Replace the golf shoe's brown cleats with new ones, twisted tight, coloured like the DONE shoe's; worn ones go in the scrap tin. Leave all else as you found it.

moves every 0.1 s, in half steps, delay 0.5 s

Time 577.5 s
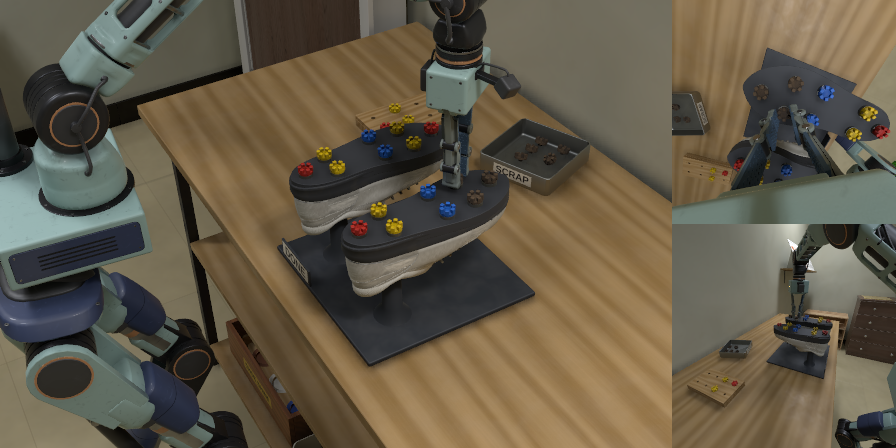C538 R532702545500600499464499407021e455622587

R501496498502390501500
R500496500500392500500
R500496500501392498500
R500496500501396498500e492488479
R500498500500414500500
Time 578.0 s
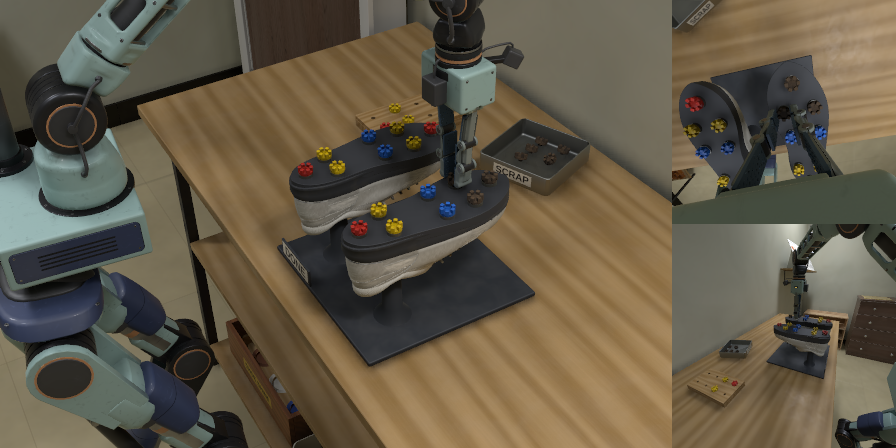C538 R532702545500600500560499420021e452617580

R499500502500438500500
R501494498500466500500
R500490500
hold
hold
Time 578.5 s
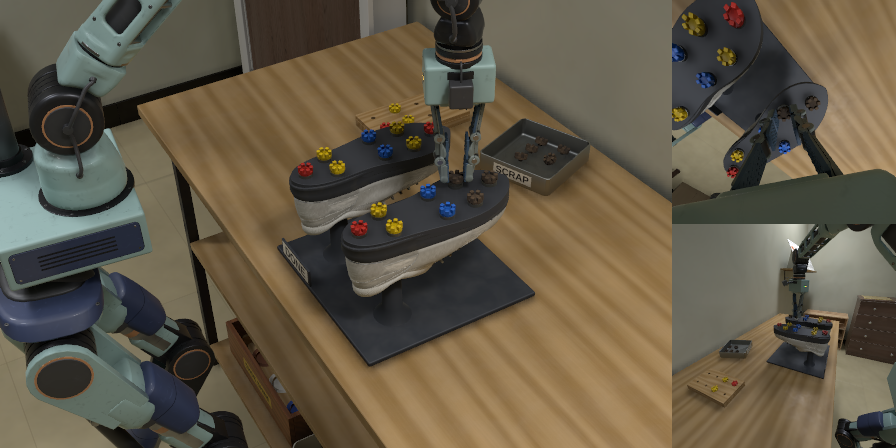C538 R532701545500600500600500506021e451614574

R500500500
hold
R500496500
R503484504502502501500
R508470511503506499500
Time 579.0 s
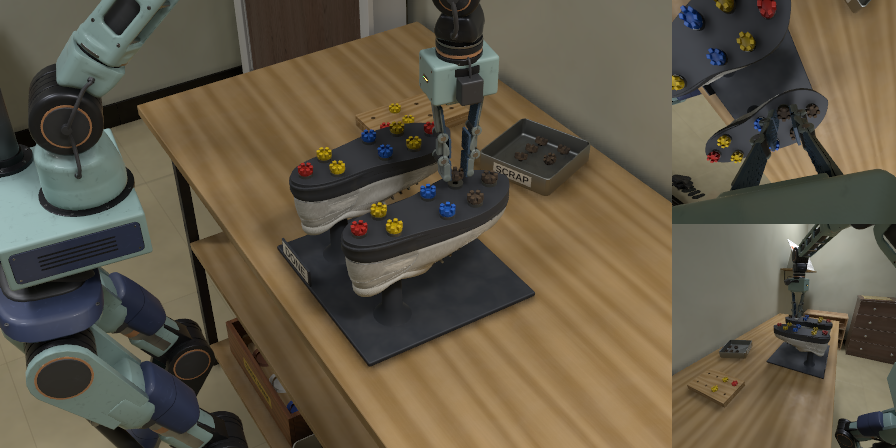C538 R532700545500600500596500528021e450613572

R526464534506514501500
R542464562510524502500
R555478579512528503500
R559492586513530502500
R559508586513530500500
R557522585516528499500
R556536582516530499500
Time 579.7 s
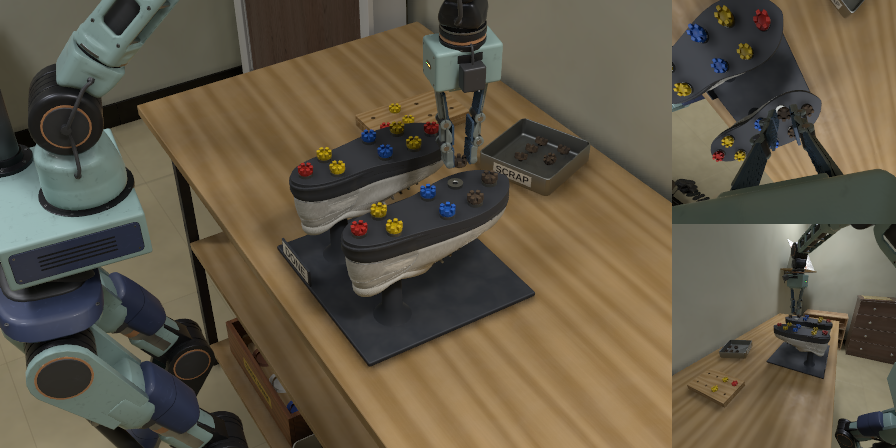C538 R534694548500600502597499522021e451613572

R554546578514530498500
R551556575513530495500
R550562572513530495500e522546524
R549566570513530495500e519546525
R547568569512530494500e516542523
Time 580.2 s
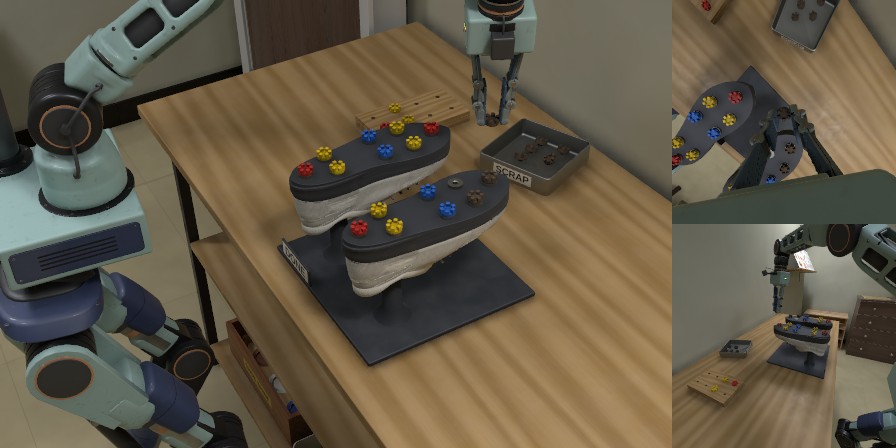C538 R550693571500599514600500495021e462627573

R545568568512530493500
R543568567512528493500
R544572565512530493500
R542572562511530492500
R536568555509526491500
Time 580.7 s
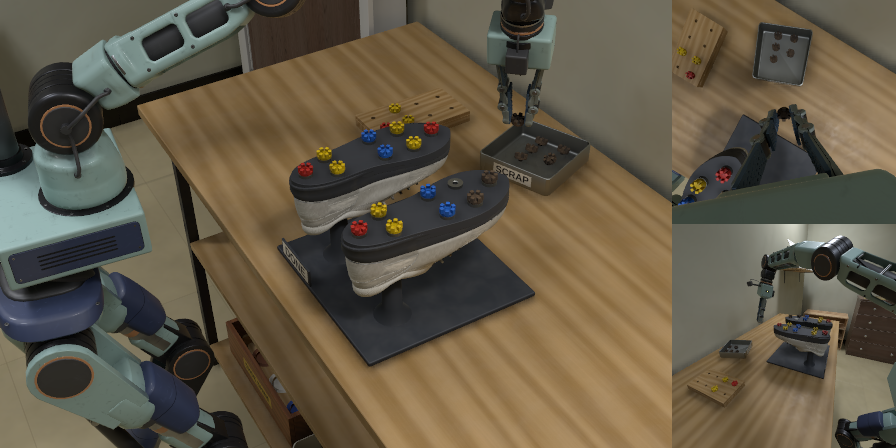C538 R563709591508597524595501468021e470642577

R527560541506520492500
R516544523504514495500
R506530510504510497500
R502514501
hold
